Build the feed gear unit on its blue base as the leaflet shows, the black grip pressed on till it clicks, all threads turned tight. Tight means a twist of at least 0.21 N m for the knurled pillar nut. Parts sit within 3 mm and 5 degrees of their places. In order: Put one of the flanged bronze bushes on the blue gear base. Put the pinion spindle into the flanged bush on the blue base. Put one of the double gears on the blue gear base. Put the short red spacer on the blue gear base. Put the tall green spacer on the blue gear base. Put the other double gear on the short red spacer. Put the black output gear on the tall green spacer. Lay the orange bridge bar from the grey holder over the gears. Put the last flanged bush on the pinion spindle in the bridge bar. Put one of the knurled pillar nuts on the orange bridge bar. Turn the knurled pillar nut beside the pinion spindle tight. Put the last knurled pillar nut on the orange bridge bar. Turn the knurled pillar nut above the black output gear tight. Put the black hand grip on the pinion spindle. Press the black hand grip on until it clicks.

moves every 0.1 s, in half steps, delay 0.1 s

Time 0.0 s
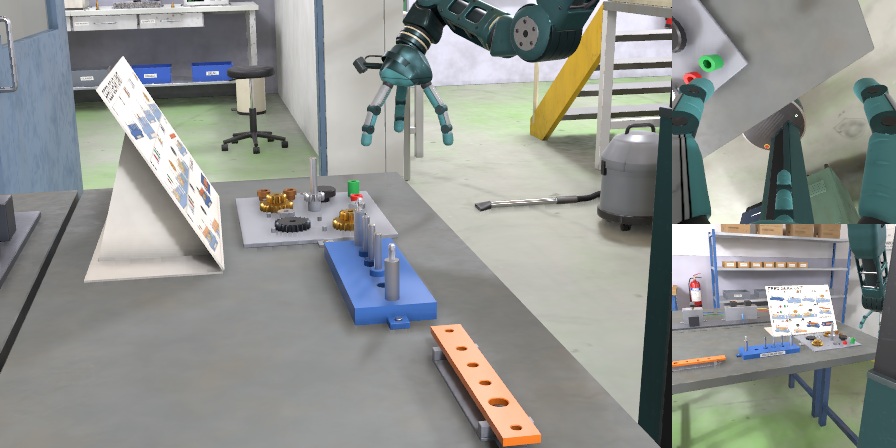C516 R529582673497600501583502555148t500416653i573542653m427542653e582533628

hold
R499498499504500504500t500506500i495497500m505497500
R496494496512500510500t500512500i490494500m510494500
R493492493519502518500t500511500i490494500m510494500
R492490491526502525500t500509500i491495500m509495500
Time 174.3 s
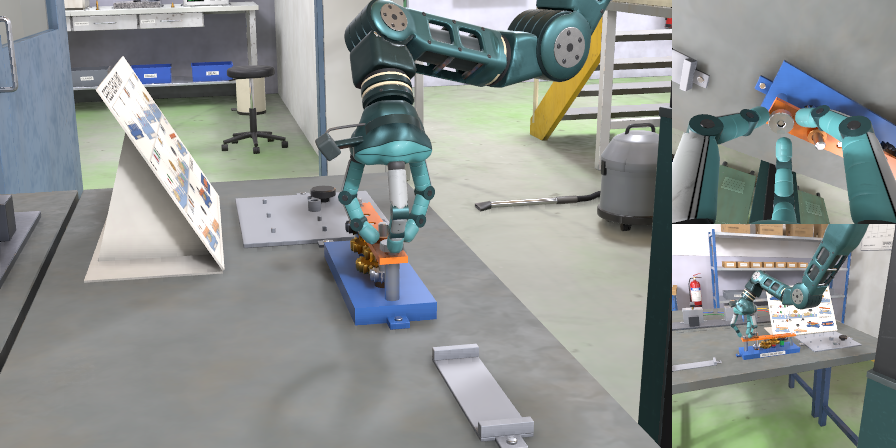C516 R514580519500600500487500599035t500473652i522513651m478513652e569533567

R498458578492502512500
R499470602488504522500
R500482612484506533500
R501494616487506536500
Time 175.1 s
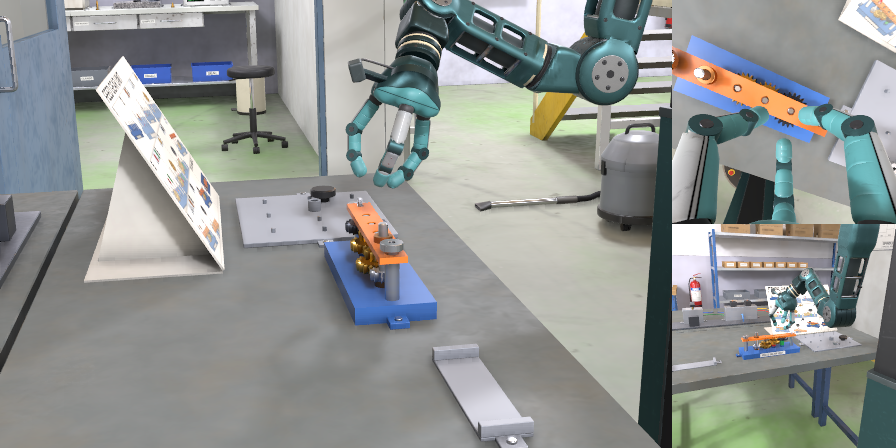C516 R512574564464593490495509600036t500473652i523513652m477513652e594544588

R493516613510514502500
R494516614510514499500
R495518613510514499500
R495520613510514499500
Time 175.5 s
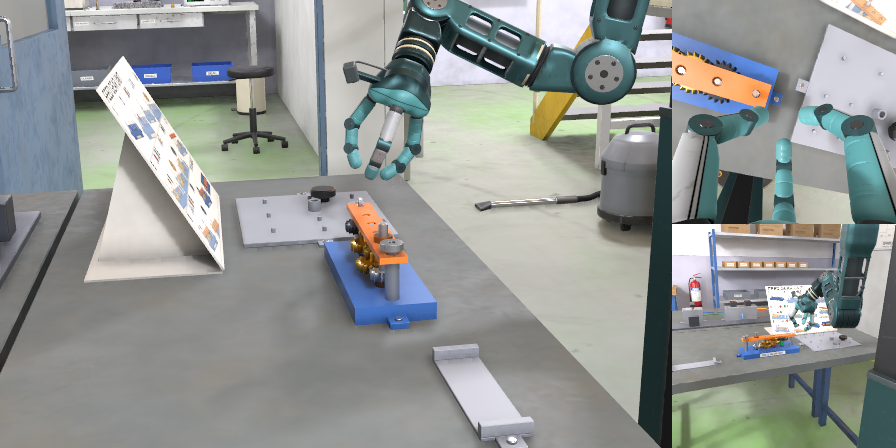C516 R511577589463593500506503600036t500473652i523513652m477513652e595544592

R494522612509514498500
R493524610509514495500
R494526609509514489500
R494526603505510485500
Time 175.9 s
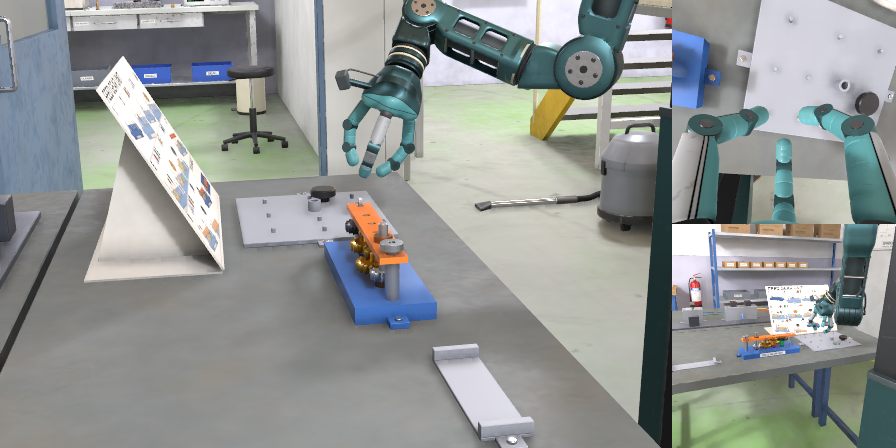C516 R510583614467594509516496599036t500473652i523513652m477513652e589543598

R494526590502508485500
R496524566499506487500
R498520540498504491500
R498510518
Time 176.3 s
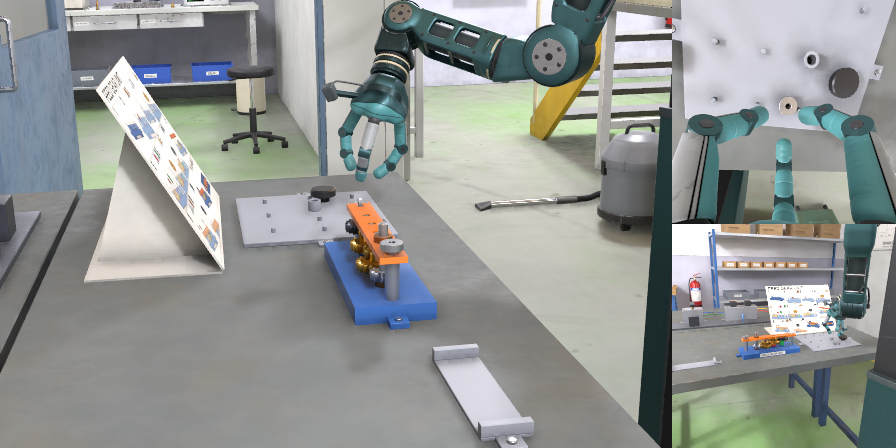C516 R509588629477597509520496598036t500473652i523513652m477513652e582539606

R500502503501500499500
hold
hold
R487520507492500483500
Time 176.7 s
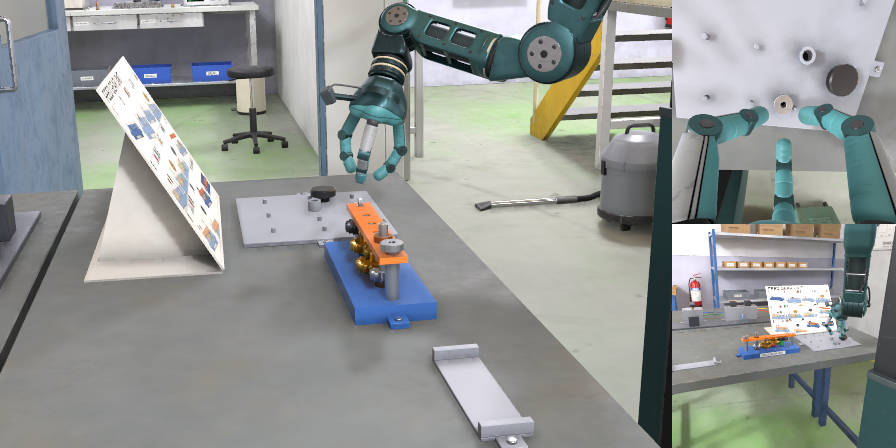C516 R509589630477597509520495598036t500473652i523513652m477513652e581539607

R477540510487500466500
R477548508487500468500
R486548505491500478500
R496540501495500488500
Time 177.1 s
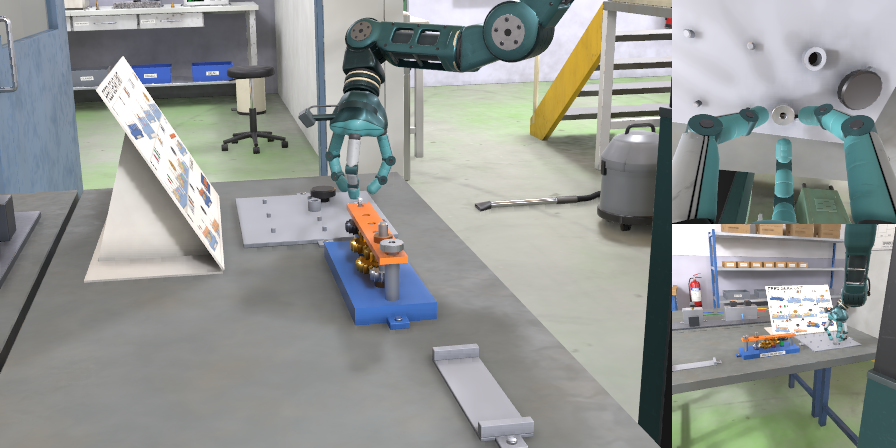C516 R505599632499600501519500598037t500473652i523513652m477513652e566529615

R503530497
R506516497
hold
R500502500
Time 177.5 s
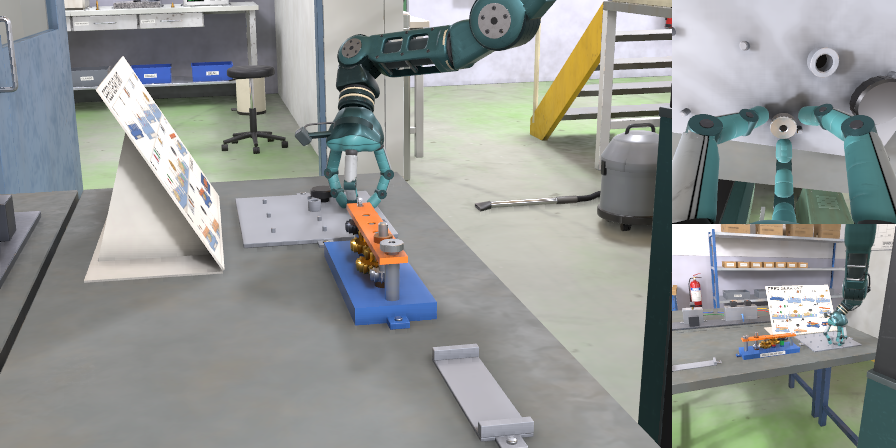C516 R506602631500600500519500598037t500473652i523513652m477513652e564527616

hold
hold
Rt500500501
hold
hold
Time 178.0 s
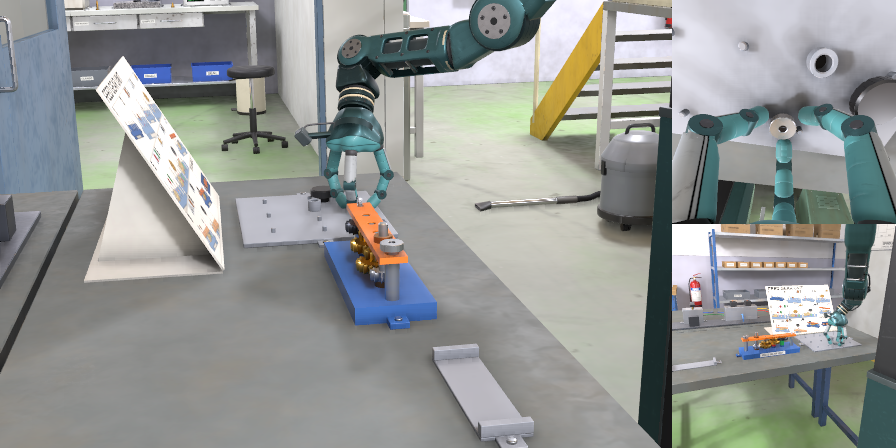C516 R506603631500600500519500598036t500473652i523513652m477513652e564527616

R501502499
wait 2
Rt500505500i497498501m503498501
hold
Rt500506500i496498500m504498500
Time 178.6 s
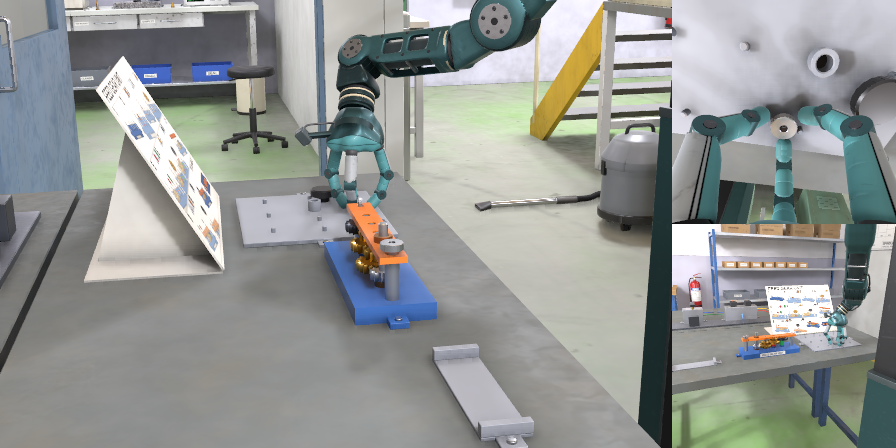C516 R506602631500600500519500598031t500477653i521512653m479512653e564527616

Rt500505500i495497500m505497500
Rt500505500i495497500m505497500
Rt500501500i499500500m505497500
Rt500503498i496498498m504498498
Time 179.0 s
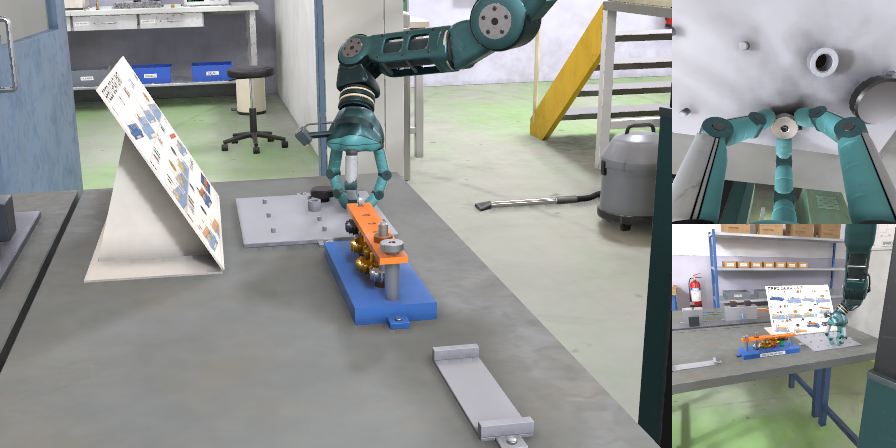C516 R506602631500600500519500598024t500481653i518511653m483510653e564527616

Rt500509496i490494495m510494495
Rt500514494i483490491m515492492
Rt500514494i482490491m516491491
hold
Rt500512494i483490491
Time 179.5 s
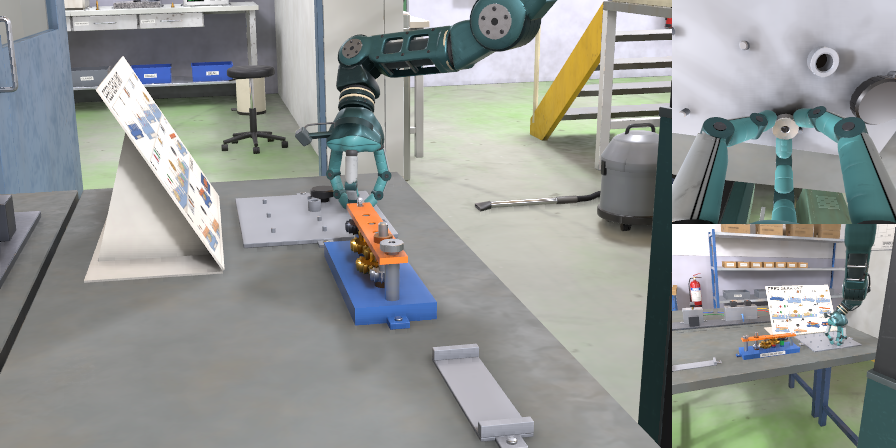C516 R506603631500600500519500598021t500483652i518510652m483510652e564527616

hold
hold
R500484492
R501466480501498501500
R499452460504494510500
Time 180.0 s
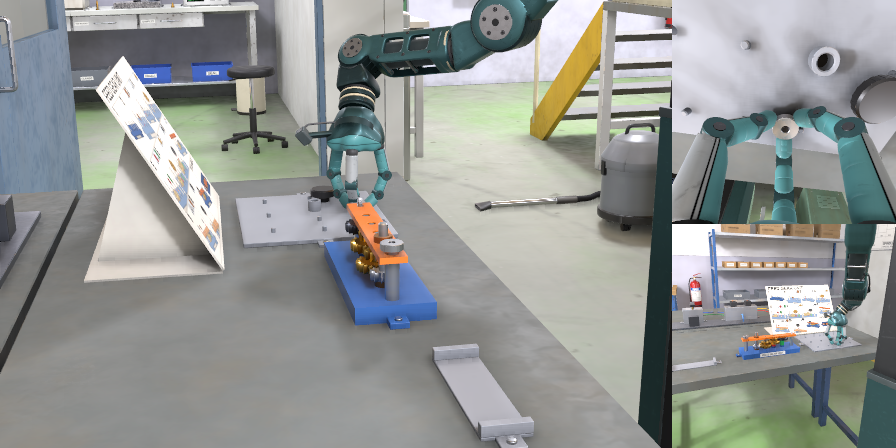C516 R506600630500600500519500598021t500483652i518510652m483510652e566529614

R503444435506490519500
R506442413507486529500
R507446398508484539500
R504454393506482538500
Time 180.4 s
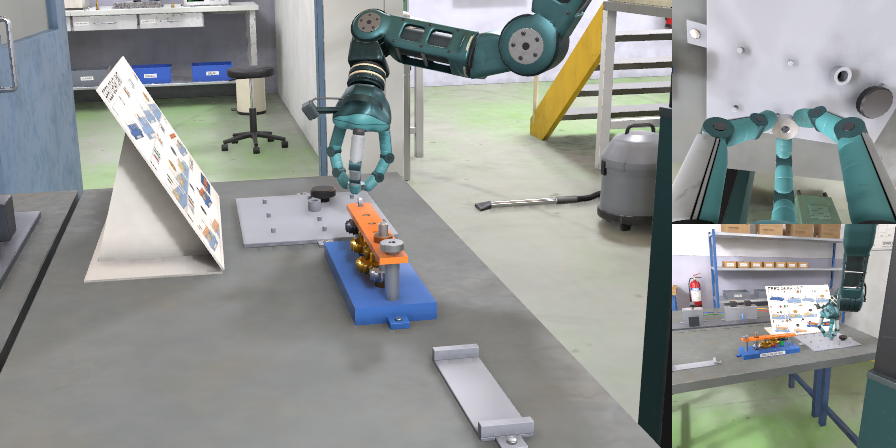C516 R506588615483598504511497599021t500483652i518510652m483510652e580540601

R504460390502480528500
R500466388498478507500
R497470388495478483500
R494478402496482466500
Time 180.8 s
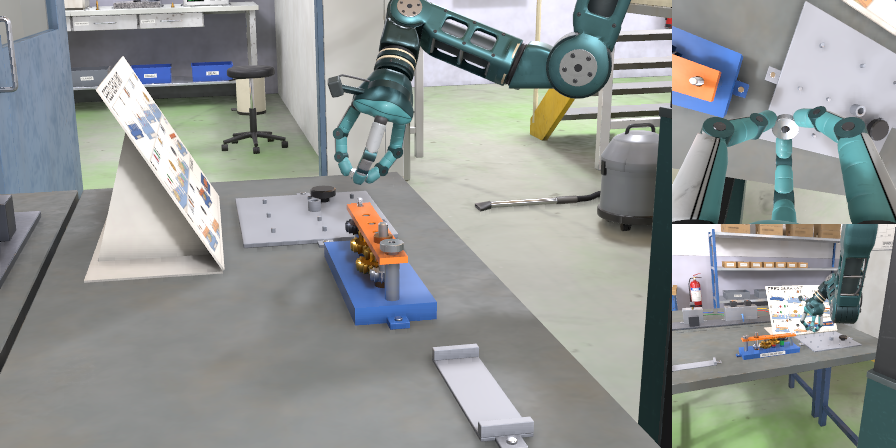C516 R507580590469595502496497600021t500483652i518510652m483510652e584542593

R493486416499484460500
R494494437501488466500
R499502457502492473500
R501502477501496483500
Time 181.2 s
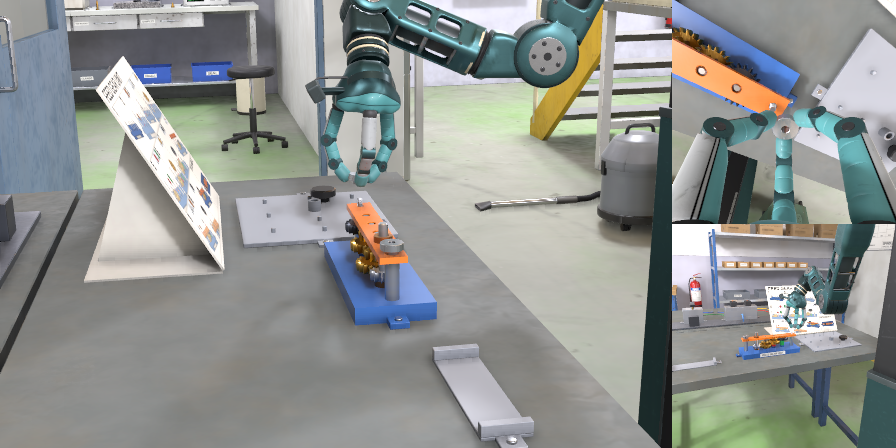C516 R506578574495600500485499599021t500483652i518510652m483510652e570536589

R502500493
Rm517492491
Rm517492491
Rm517492491
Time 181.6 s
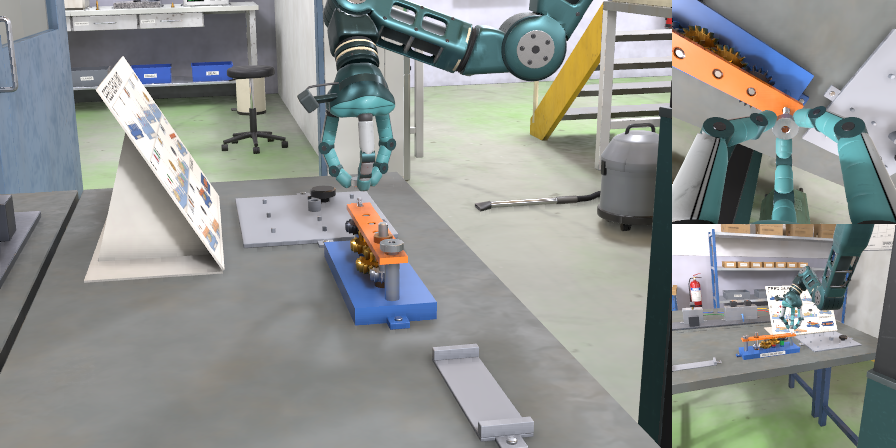C516 R507578572500600500484500599021t500483652i518510652m483510652e568535589

Rm517492491
Rm517492491
R497500500m517492491
Rm517492491
Rm517492491
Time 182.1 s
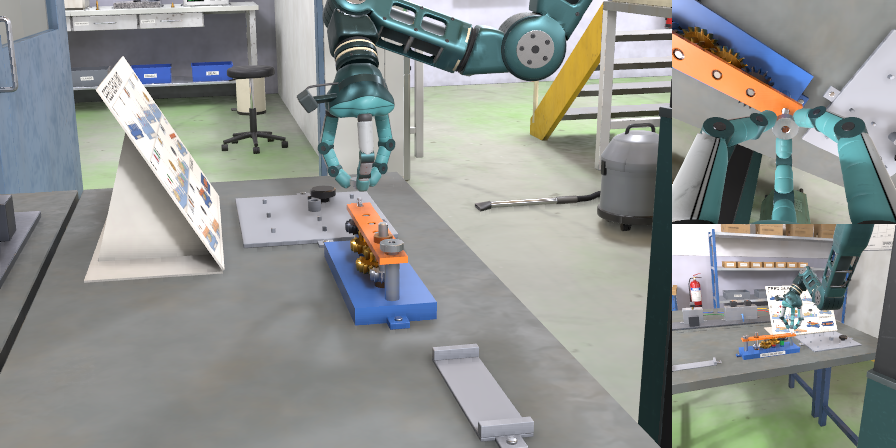C516 R506578572500600500484500599021t500483652i518510652m483510652e568535589

Rm517492491
Rt500511495m517492491
R500504500m517492491
R501516501m517492491
R501526501m517492491
R500524500m517492491
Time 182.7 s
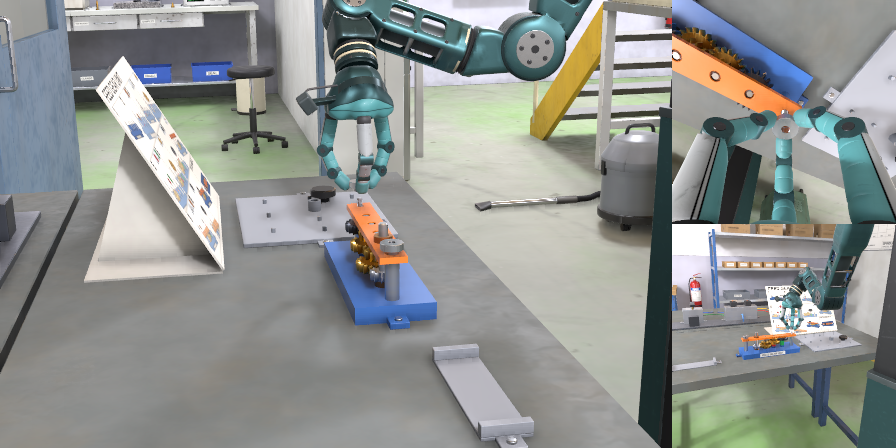C516 R506581572500600500484500599021t500483652i518510652m483510652e568535589

R500516500m517493491
Rm517493491
Rm517493491
Rm517493491
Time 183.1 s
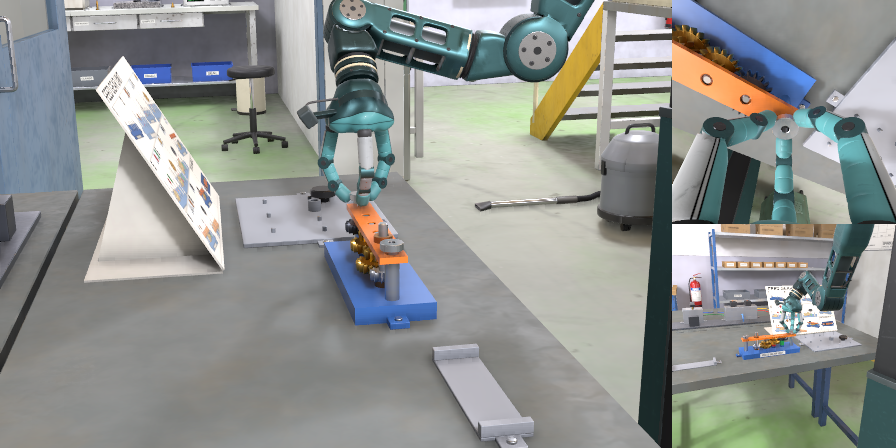C516 R506583572500600500484500599021t500482652i518510652m483510652e569536589

Rm517493491
Rm517493491
Rm517493491
Rm517493491
Rm517493491
Rm517493491
Rm517493491
Rm517493491
R501500501499502501500m517493491
R501500501499524501500m517493491
R500500500500554500500m517493491
R500500500500582500500m517493491
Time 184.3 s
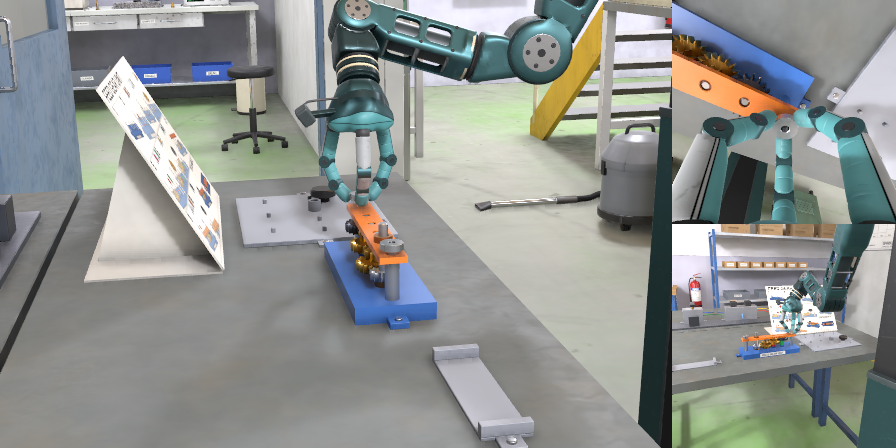C516 R506583572499600500504500600021t500482652i518510652m484510652e572537589

R500500500500602500500m517494491
R499500501500612500500m517494491
R499500501500614500500m517494491
R499500501501602501500m517494491
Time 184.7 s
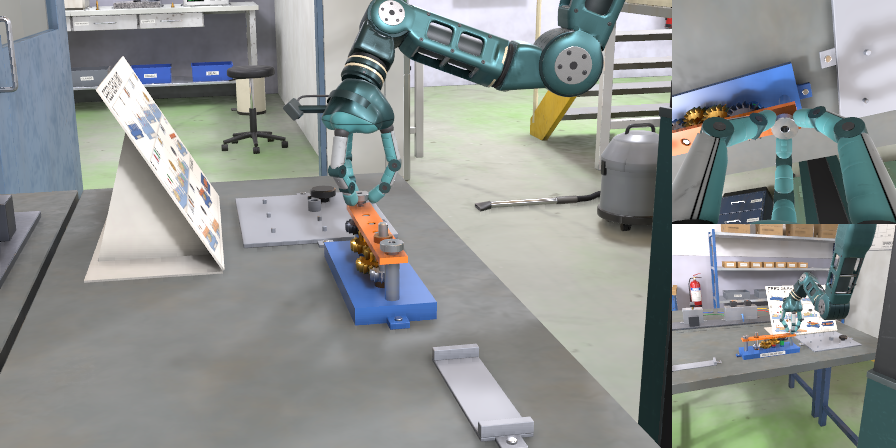C516 R506583572500600500575500566022t500482652i517510652m483510652e583542587

R500500503501586501500m517493491
R499500501500554503500m517493491
Rm517493491
R499498501500504500500m517493491
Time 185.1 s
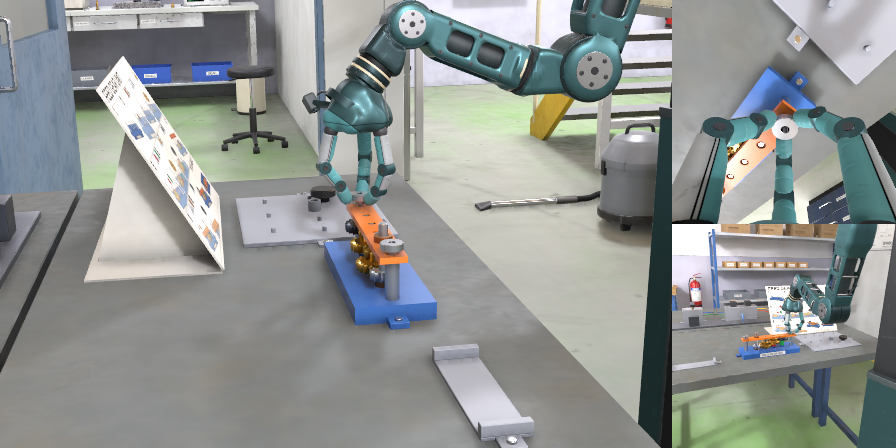C516 R506583572499600500596501530021t500482652i517510652m483510652e587543586

Rm517493491
Rm517493491
Rt500510496i485492493m515494493
R500500500500498500500t500504498i494497497m507498497
R501500501500494500500t500499500i501500500m499500500
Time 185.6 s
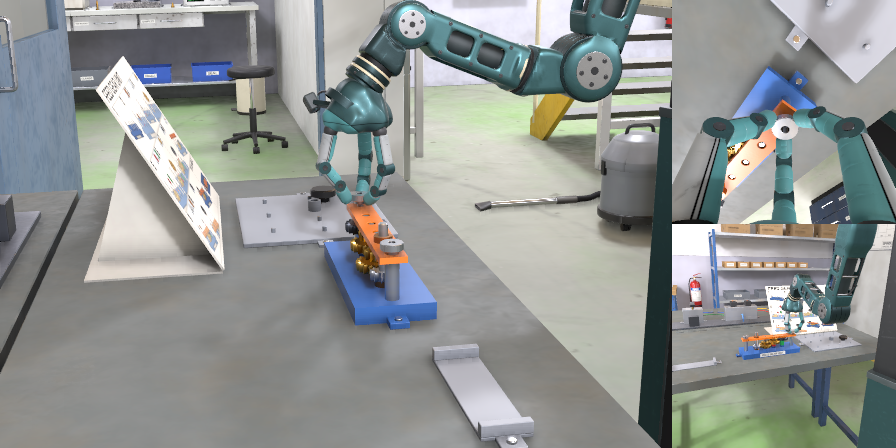C516 R506583572499600501596501529022t500482652i517510652m483510652e586543586

R501500501500480500500t500499500
R501500501500464500500t500499500i501501500m499501500
R501500501500438497500t500498500i502501500m499501500
R501500501500414497500t500495500i504502500m497502500
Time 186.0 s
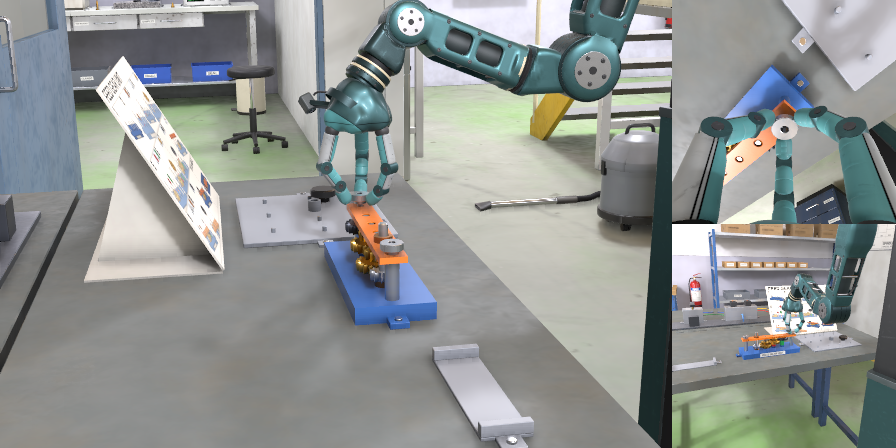C516 R506583572499600501587500548026t500480653i519511653m481511653e585542587

R503498500500402500500t500495500i503502500m497502500
R500498500500398500500t500496499m498501500
R499498501499398499500t500498500
R499498501499400499500
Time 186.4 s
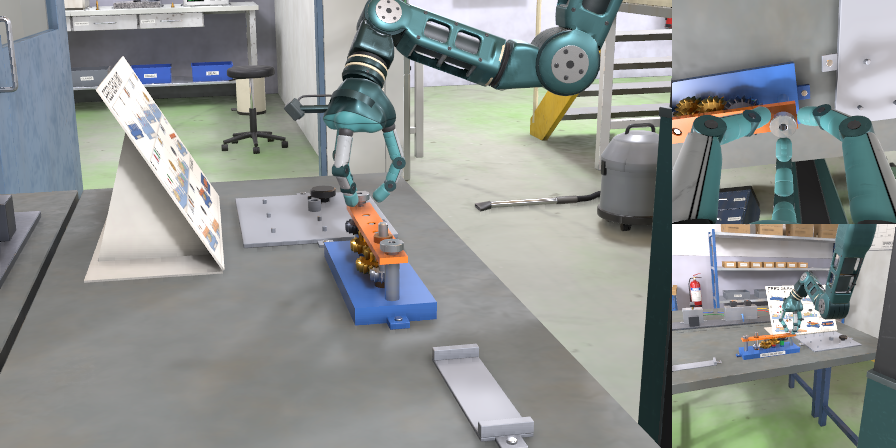C516 R506583572500600501532500595034t500474652i522513653m478513653e575539589

R500498500500410500500t500501500
R500500500500424500500t500501500
R500500500500454500500
R500498500501484499500
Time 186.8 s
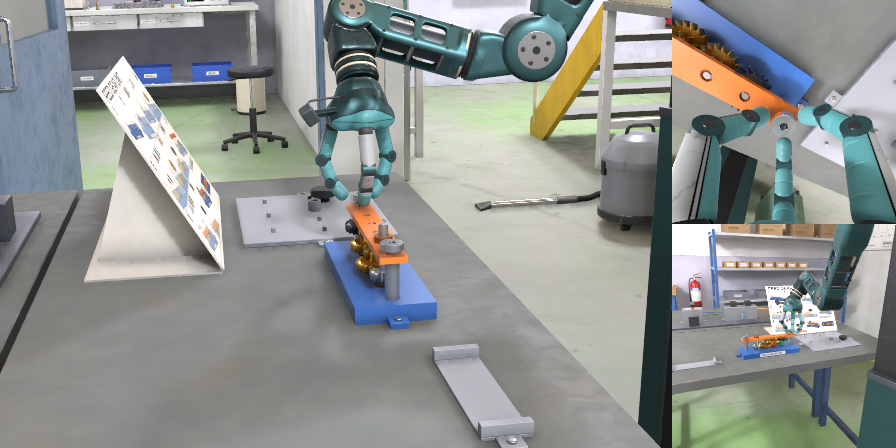C516 R506583573499600500470500596034t500475652i522513653m478513653e566534589

hold
R500500500500500500500
hold
Rt500502500i498499500m502499500
R500500500500502500500t500505500i495497500m505497500
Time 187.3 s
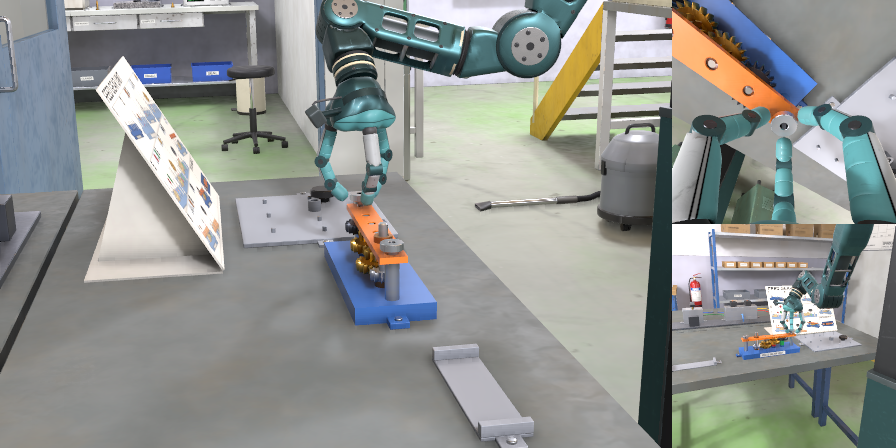C516 R506583573500600500467500594034t500475652i522513653m478513653e566534589

R500500500500504500500t500505500
R500500500500504500500t500501500i499499500m501499500
R500500500500506500500t500504498i495497497m505497497
R499500501500524500500t500507496i491495495m508495495
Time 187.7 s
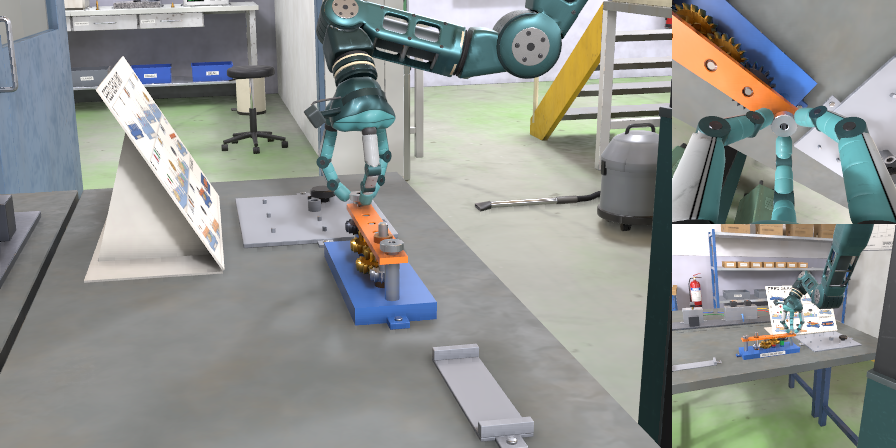C516 R506583573500600500470500595026t500478653i519511653m482510653e566534589

R499500501500548500500t500505498i494496497m506497497
R500498500500570500500t500506498i493496497m506496497
R500498500501586501500t500507497i492495496m508496496
R501498501501594501500t500508497i491495496m508495496
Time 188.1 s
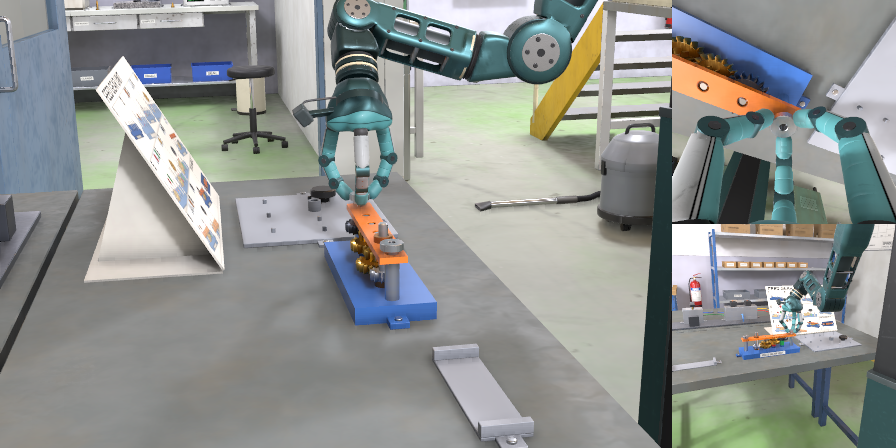C516 R506583572501600500511500599023t500479652i517510652m484510651e574538589

R501498501499596501500t500509496m509494495
R501500501499596501500t500510496i489494495m511493495
R500498503500594500500t500511495i488493494m512492494
R500498500501584501500t500512495i488493493m513492493
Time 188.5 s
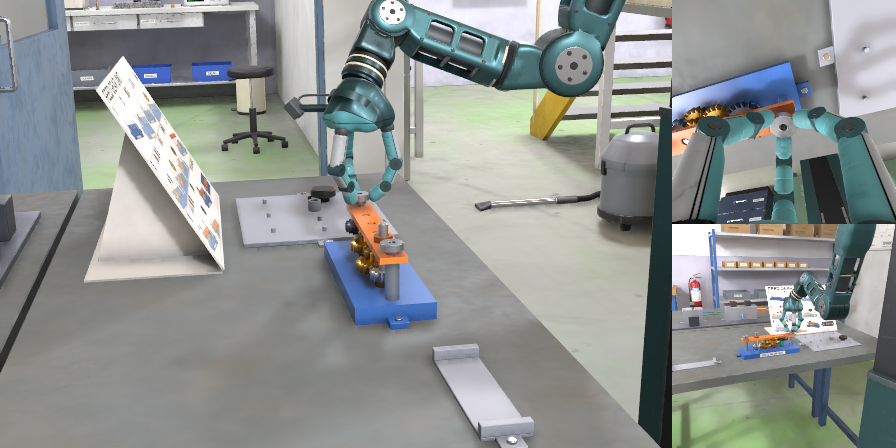C516 R506583572500600500574500567022t500479652i516509651m484509651e584542587

R500498500501572501500m513492493
R499498501500544500500t500510495i490494494m512492493
R499498501500516500500t500507497i493496497m508494496
Rt500508496i492495496m509494495
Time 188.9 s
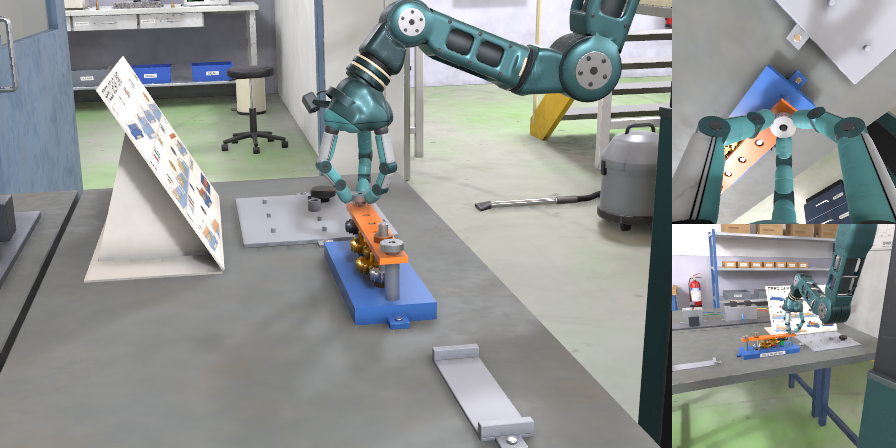C516 R506583572500600500596500529022t500480652i517510651m483510651e586542586

Rt500509496i490494495m511493494
R500498503500500500500i490494495m510493494
R500498503500498500500t500504499i496498498m504497498
R500498503500494500500t500499500i501500500m499500500
R500498503500480500500t500499500i501501500
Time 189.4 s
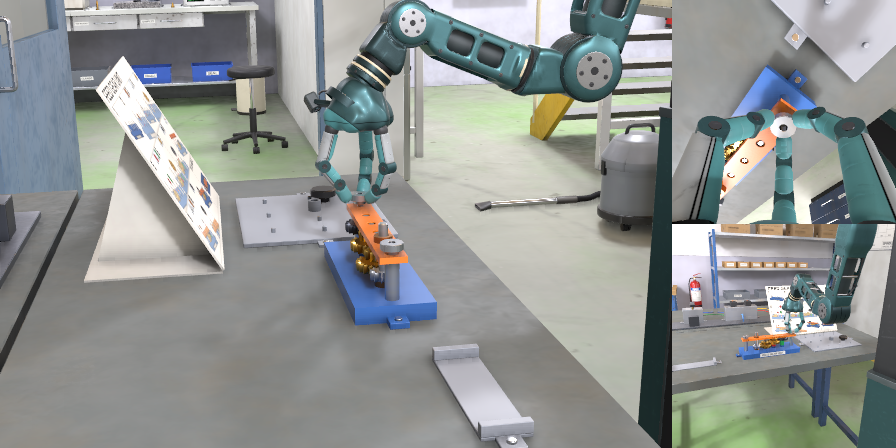C516 R506583572500600500595500531024t500479652i517510652m482510652e586543586

R501498501501462499500t500498500i502501500m499501500
R501500501501436499500t500498500i502501500m499501500
R500502500500414500500
R500502500499402499500
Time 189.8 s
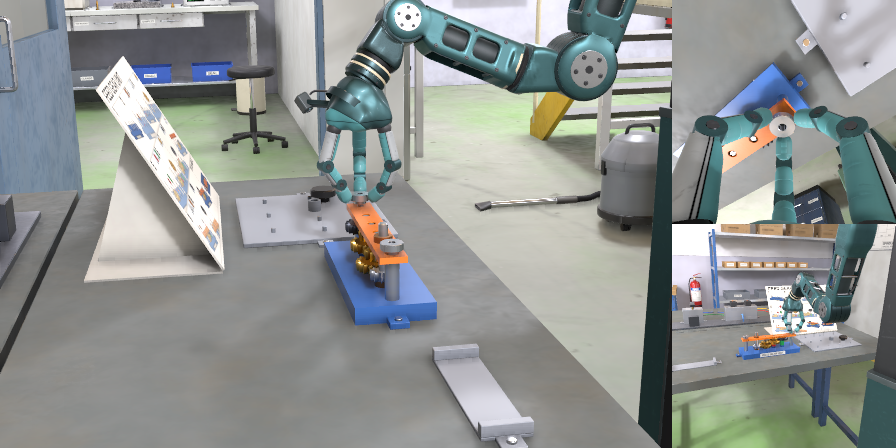C516 R506583573500600501578500563028t500476652i519511652m481511652e583542587

R500500500499400499500i501501500m499501500
R500500500500398500500i502501500m498501500
R499500501500400500500
R497498500500410500500t500499500
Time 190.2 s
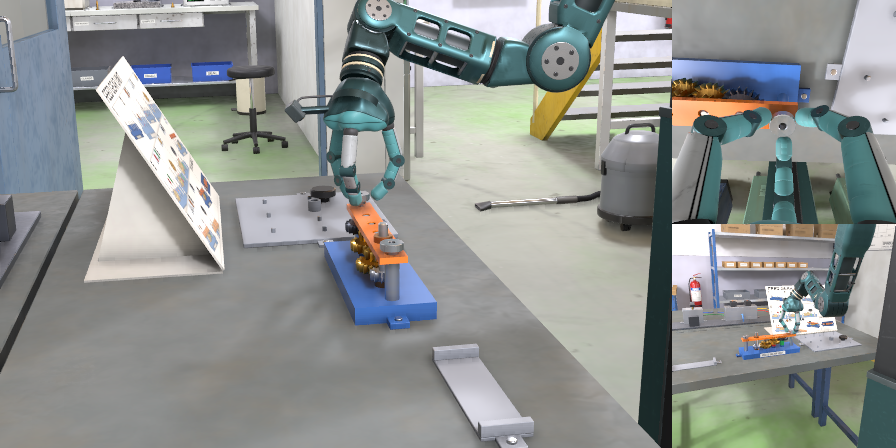C516 R506583573500600501513499599031t500476652i520512652m480512652e572537589

R499498499500424500500
R501500499499454499500
R500500500499484499500i501500501m499500501
hold
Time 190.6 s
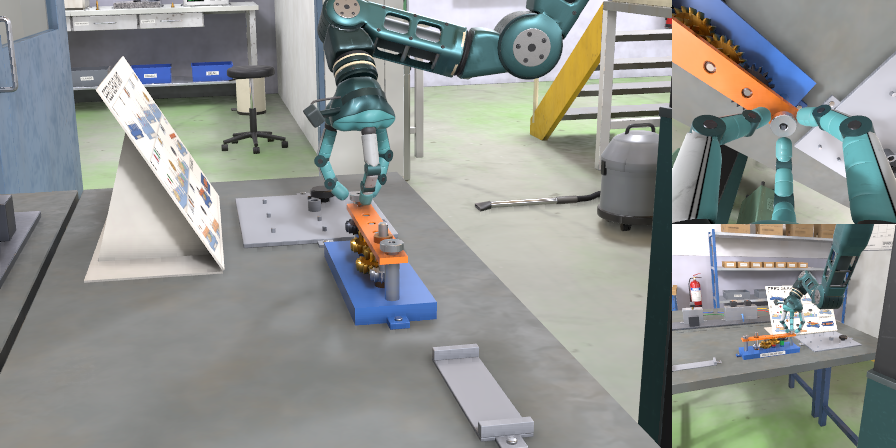C516 R506583573500600499468500595033t500475652i521512652m479512652e566534589

hold
Rt500501500i499499500m502499500
R500500500503504500500t500504500i495497500m505497500
R500500500503506500500t500504500
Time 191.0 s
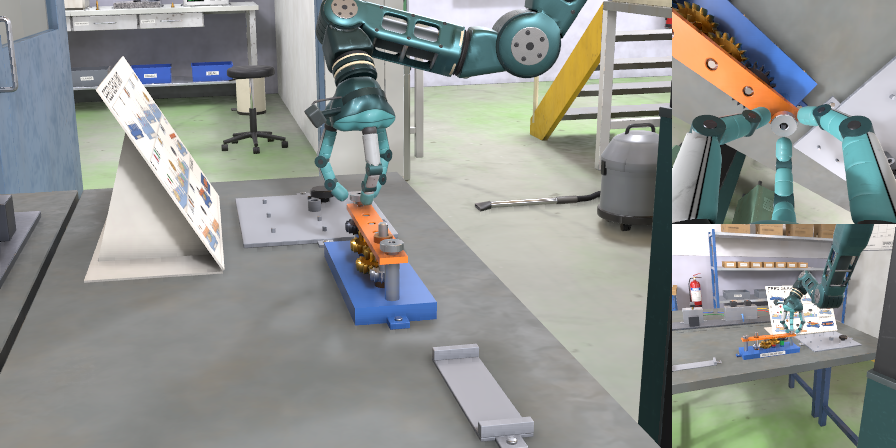C516 R506583573500600500468500595032t500476652i521512653m479512653e566534589

R500500500500510500500t500504500
R500500500499528501500t500503499i496498498m504498498
R500500500500552500500t500506498i492495496m508496496
R501500501500574500500t500506497
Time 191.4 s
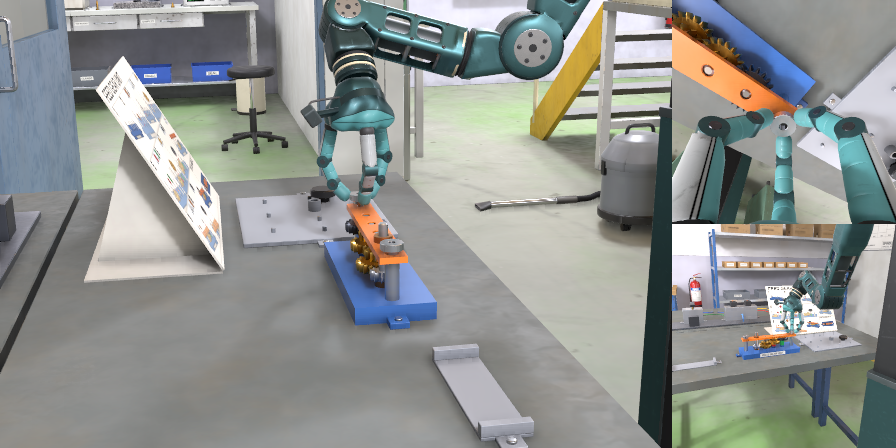C516 R506583573500600500484500599024t500479652i518510652m483510652e570536589

R500500500500588500500t500507497i491495496m508495496
R500500500500594500500t500508496i490494495m509495495
R500500500500596500500t500509496m510494495
R500500500500596503500t500510496i488493494m511493494
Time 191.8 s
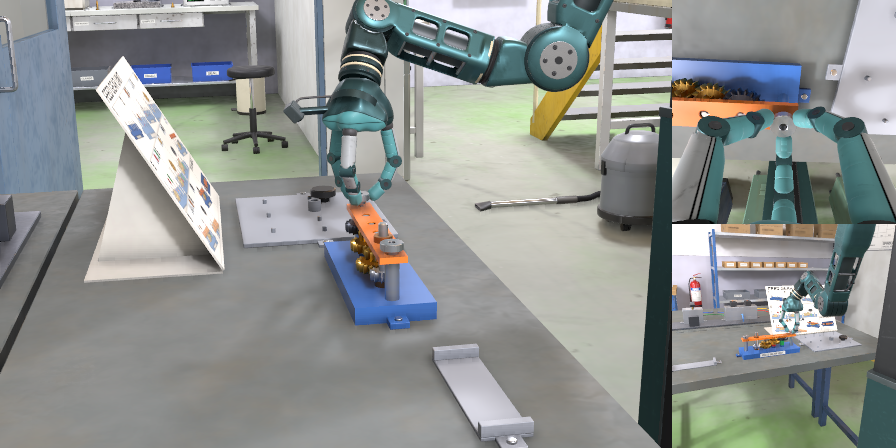C516 R506583572501600500549499587022t500479652i517510652m484509652e580541588

R499498501500592503500t500511495i487492492m513492493
R499498501500582500500t500512495i486492492
R499498501500568500500t500510496i489493494m511493494
R499498501501540501500t500508497i491495496m508495496
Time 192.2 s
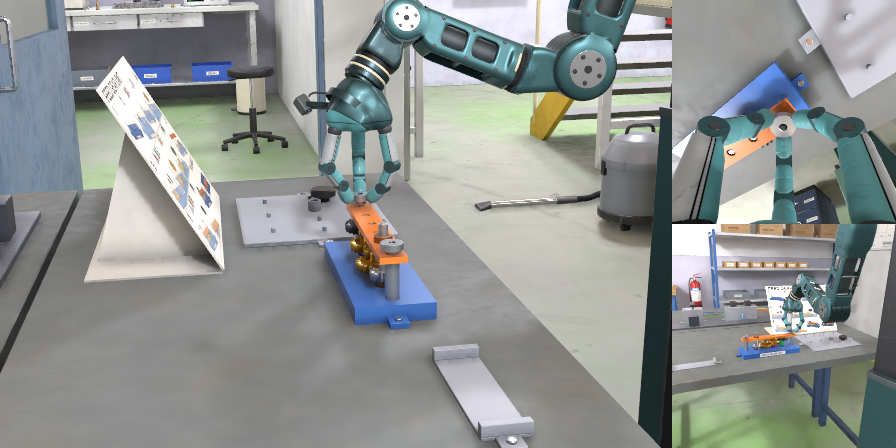C516 R506583572500600500594500534022t500480652i517510652m484509652e586542586

Rt500508496i491494495m509494495
Rt500510496i489493494m511493494
Rt500511495i487492493m513492493
Rt500509496i489493494m510494494
R500498503500496500500t500503499i496498499m503498499
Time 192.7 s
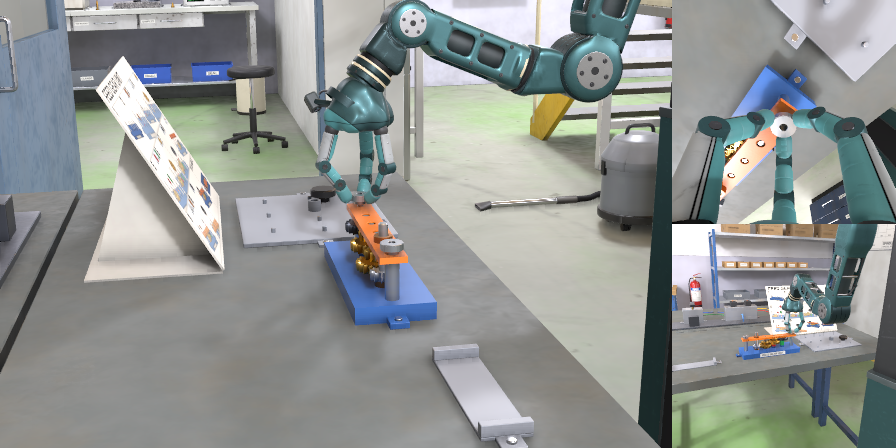C516 R506583572500600500596500529022t500480652i517510652m484509651e586543586

R500498503500492500500t500499500i501500500m499500500
R500498503500478500500t500499500i501501500m499501500
R500500503500456500500t500498500i502501500m499501500
R501502501500430497500t500498500i502501500m499501500
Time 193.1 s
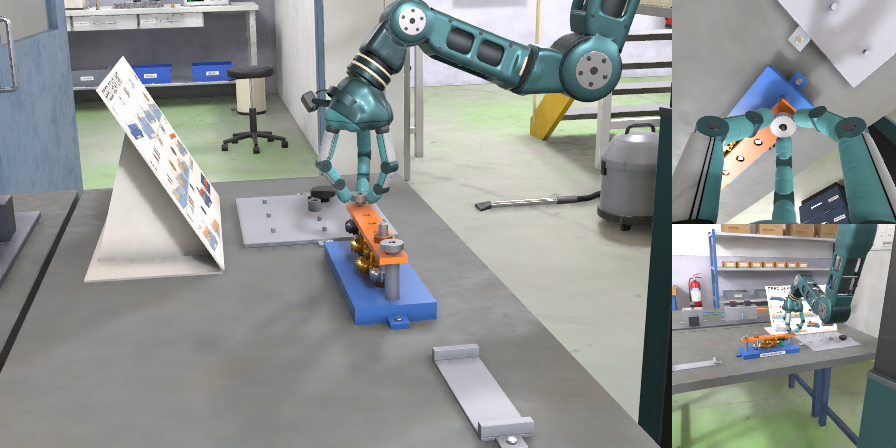C516 R506583573499600500589501545027t500478652i518511652m482511652e586542586

R500500500500410497500t500498500
R500500500499400499500
R499500501500398500500
R499500501500400500500i502501500m498501500
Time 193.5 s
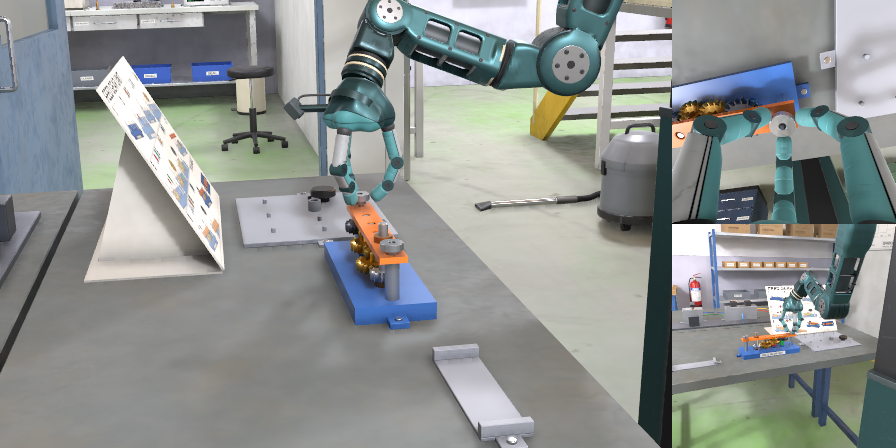C516 R506583573500600501537499593029t500476652i520511652m481511652e577540589

R499500499500402500500t500499500m497501500
R499500499499412499500
R500498500499430499500
R500498500500460500500
